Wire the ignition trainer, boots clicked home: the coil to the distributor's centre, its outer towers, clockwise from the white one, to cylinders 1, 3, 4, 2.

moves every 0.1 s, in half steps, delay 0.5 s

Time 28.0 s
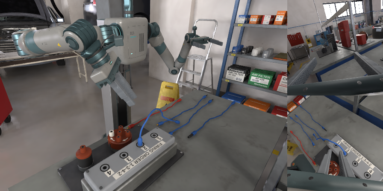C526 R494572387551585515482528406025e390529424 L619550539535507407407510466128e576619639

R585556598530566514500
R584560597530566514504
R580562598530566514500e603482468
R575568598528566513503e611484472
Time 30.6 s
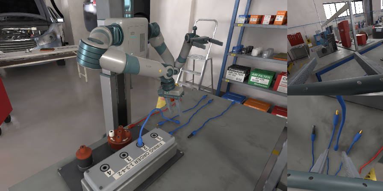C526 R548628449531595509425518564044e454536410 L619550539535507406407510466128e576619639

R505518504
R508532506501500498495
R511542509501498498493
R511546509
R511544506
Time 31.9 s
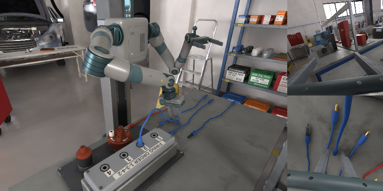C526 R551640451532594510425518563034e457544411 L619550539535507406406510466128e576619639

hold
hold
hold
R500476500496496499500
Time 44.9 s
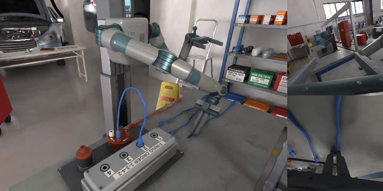C526 R568642428448572453567500426010e527554453 L619550539535507406406510466128e576619639

R455436381500530459500
R452436376500532456500
R449438373500532456500e379452414
R446442373499530458500e376454427
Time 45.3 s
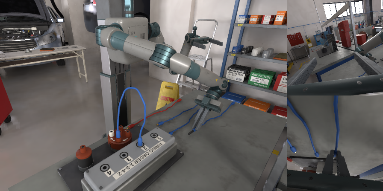C526 R567633423452576455563494422010e524546446 L619550539535507406406510466128e576619639

R440448374499530458500
R436454373499530458500
R430460373498530455500
R427462374498530455500e369492458
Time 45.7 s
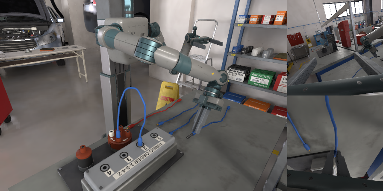C526 R560623404464585462545480413010e506536430 L619550539535507406406510466128e576619639

R423466376498532455500e373498466
R421468376498532455500e379502474
R418472376497530456500e383504482
R414474378497530456500
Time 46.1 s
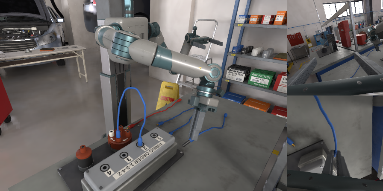C526 R550615382481592467522471407010e484530418 L619550539535507406406510466128e576619640

R409474384497530456500
R399472392498530455500
R387474408497530456500
R374472426497530456500
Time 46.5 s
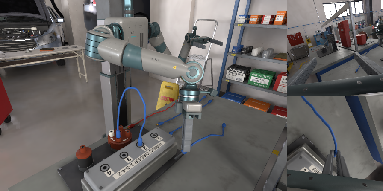C526 R537609360499595468497468405010e461529411 L619550539535507406406510466128e575619640

R366468458497530456500e345510526
R363466491499530458500e331504540
R365468529500530456500
R369470556500530456500
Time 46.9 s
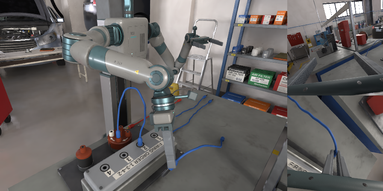C526 R521605341517592466472471408010e441531410 L619550539535507406406510466128e576619639

R377476572500530456500
R384482576500528459500
R402494570499522466500
R426504556500516474500
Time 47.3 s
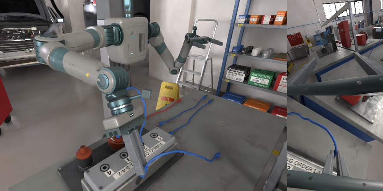C526 R499601334533585459450479416010e414533414 L618550539535507406406510466128e576619639

R454512537e449504544
R478514521501504493500
hold
hold
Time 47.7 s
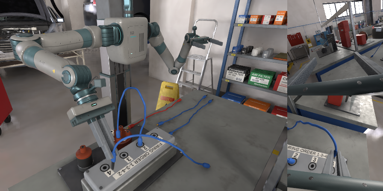C526 R478597345545575451432494427010e384534428 L618550539535507406406510466128e576619639

hold
R497498503
hold
hold
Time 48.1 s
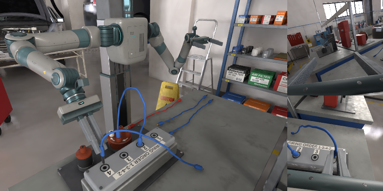C526 R470599350549571449428500431010e372534437 L619550539535507406407510466128e576619639

hold
hold
R503496505
hold
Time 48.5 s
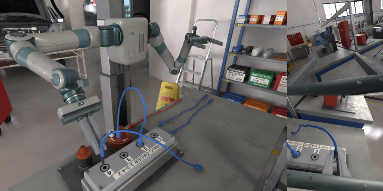C526 R469600351549571449428500431010e372534438 L619550539535507406406510466128e576619639

hold
hold
hold
hold
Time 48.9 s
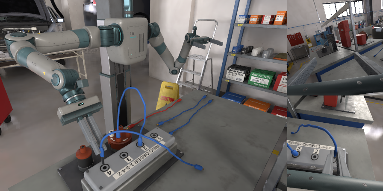C526 R469600350549571449428500431010e372534438 L619550539535507406407510466128e576619639

hold
hold
hold
hold
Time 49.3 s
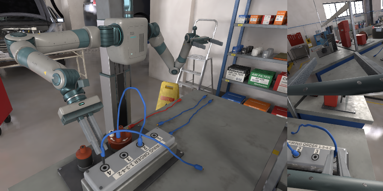C526 R470600351549571449428500431010e372534438 L619550539535507407407510466128e576619639

hold
hold
hold
R500498503
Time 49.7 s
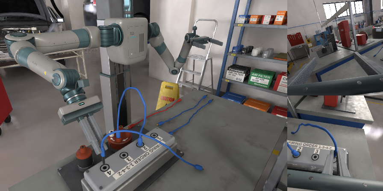C526 R470600351549571449428500431010e372534438 L619550539535507407407510466128e576619639

R500502503
R500508503
R500510503500500497500
R500512503
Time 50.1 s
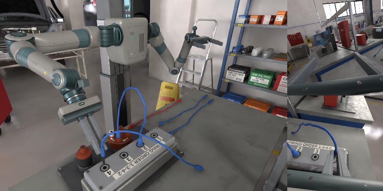C526 R470600351549571449428500431010e372534438 L619550539535507407407510466128e576619639

R500512503
R500510503498500499500
R500510503
R500510503
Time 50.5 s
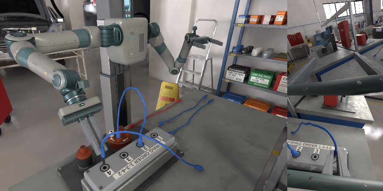C526 R470601351549571449428500431010e372534437 L619550539535507407407510466128e576619639

R499512504
R499512504
R499512504
R500512503
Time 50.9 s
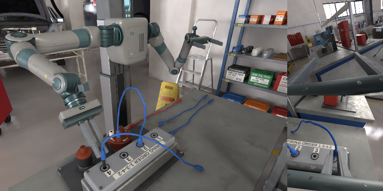C526 R470604351550570449428501431014e372534437 L619550539535507406407510466128e576619639

R499512504
R499510504
R499510504
R499512504
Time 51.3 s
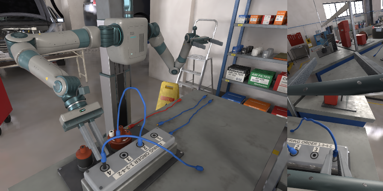C526 R470606351550570448428500431016e373534437 L619550539535507407407510466128e576619639

R499516504
R499518504
R499518504
R499518504
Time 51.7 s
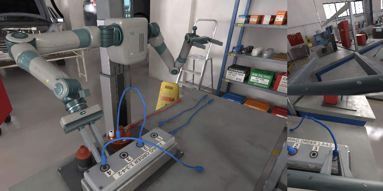C526 R470608351550569448428500431016e373534437 L619550539535507407407510466128e576619639

R499520504
R499524504
R499528504
R499532504
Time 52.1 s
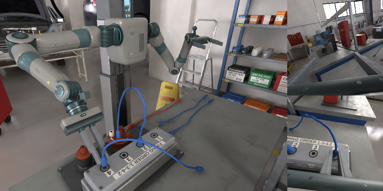C526 R470610351550569448428500431016e374535436 L619550539535507406406510466128e576619639

R499530504
R499526504
R499524504502500501500
R499526504
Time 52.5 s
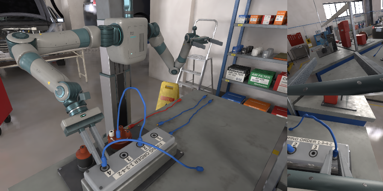C526 R470611351550568447428500431016e374535436 L619550539535507406406510466128e576619639

R499530504
R497532503
R498502499500500500500
hold
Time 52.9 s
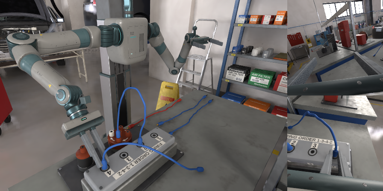C526 R470614351550569447428500431016e375535435 L619550539535507406406510466128e576619639

hold
hold
hold
hold
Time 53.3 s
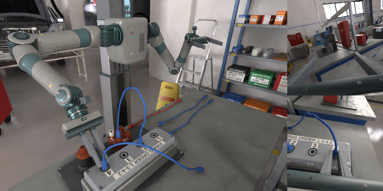C526 R470614351551567446427500431017e375535435 L619550540535507406406510466128e576619639

hold
hold
R499498502
hold
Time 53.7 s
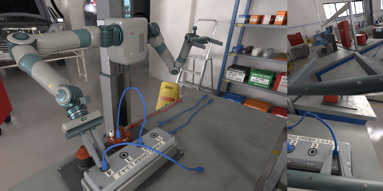C526 R470614351551568447428500431016e374535435 L619550539535507407407510466128e577619639

hold
hold
R500496503
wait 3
R499496502500500500510
R499496502500500500509
hold
hold
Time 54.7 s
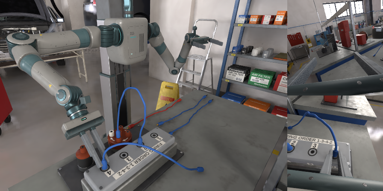C526 R470614351551568447428500431016e374535436 L619550539535507407407510466128e577619639

R496496505502500501500
R487486513508500509500
R475472524517500517500
R463454539525500526500
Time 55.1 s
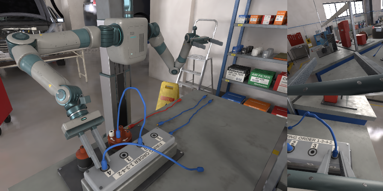C526 R470614351551568447428500431025e374535436 L619550539535507407407510466128e577619639

R457440550530502527500
R461432551527508517500
R474426541523518506500
R513416513523528498500
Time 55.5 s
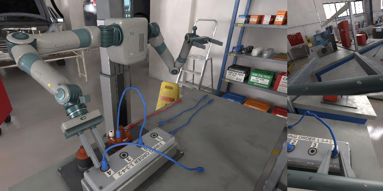C526 R469613351549571448427500431025e374535436 L619550539535507407407510466128e577619639

R556406489523536493500
R591402468525542492500
R608406462526544490500
R622422465526546490500
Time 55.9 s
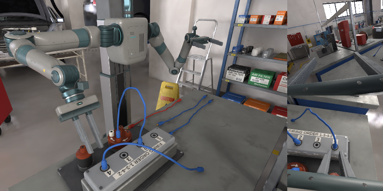C526 R462603359538583459425501433025e371533438 L619550539535507407407510466128e576619639

R631444472524546489500
R640474480523546491500e644490431 Le500500500
R645502489523544491503e643492441
R646528498523544491500e643494451
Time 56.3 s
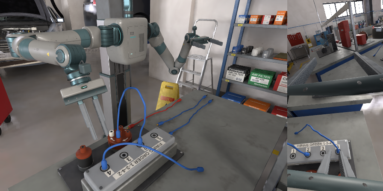C526 R471588356533587464414513451025e378533433 L619550539535507407407510466128e576619639

R641548507523546491504
R636562513524546489500
R631570519524546489504
R628576524524546489500
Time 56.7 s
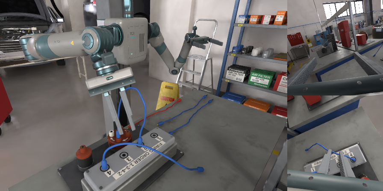C526 R493580351530591469405524479028e400532419 L619550539535507407407510466128e576619639

R624582531524544489504
R616586541524544489500
R606590553524544489504
R591594566524544489500e575544507
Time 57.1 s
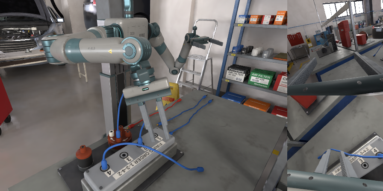C526 R518589351527593476405530509037e423532412 L619550539535507407407510466128e577619639

R571596574523544491500
R555592568520538491500
R541582554516532493500
R528564533512522494500
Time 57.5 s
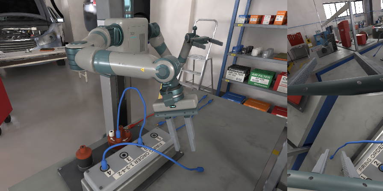C526 R539603356527595483413532538045e444538410 L619550539535507407407510466128e577619639

R517544517507514495500
R508522506
R502508504501502498500
R499500502
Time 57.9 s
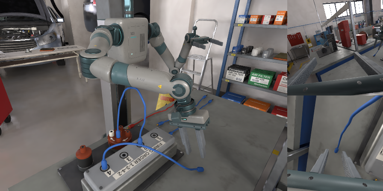C526 R551620368529595489427529562044e454545411 L619550539535507407407510466128e577619639

hold
hold
R499500502500500500497
R502508501
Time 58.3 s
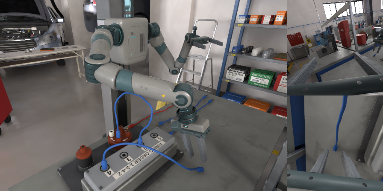C526 R555627371530595491433528569044e457551412 L619550539535507407406510466128e576619639

R504518498498498499495
R510532498
R511542496498498499496
R513548497
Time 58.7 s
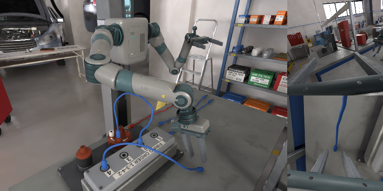C526 R555628371530595491433528569044e457551412 L619550539535507407407510466128e576619639

R511546496e531522510
R508538496e526518509
R505528497e522512508
hold
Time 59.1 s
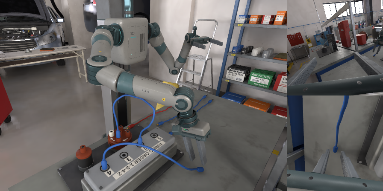C526 R556632370531595491433528569034e458552412 L619550539535507407407510466128e576619639

R500506500
hold
R499498502501500498466
R499498502
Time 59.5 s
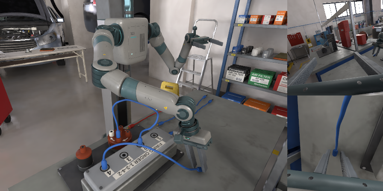C526 R558639369531595491433528568034e463556414 L619550539535507407407510466128e576619639

hold
hold
hold
hold
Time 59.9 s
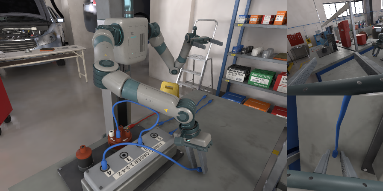C526 R558641369531595491433529568034e464557414 L619550539535507406407510466128e576619639

hold
R499474502496494502500
R500448500492488501500
R502418501484476500500
R498398506477466499500
R488380521469454500500
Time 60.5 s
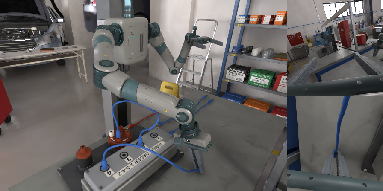C526 R558641369531595491433528569011e464557414 L619550539535507406406510466128e576619639

R474368535463446501500e424436482
R453372552463440501500e400438486
R434384568462438502500e385442492
R417404580462438502500
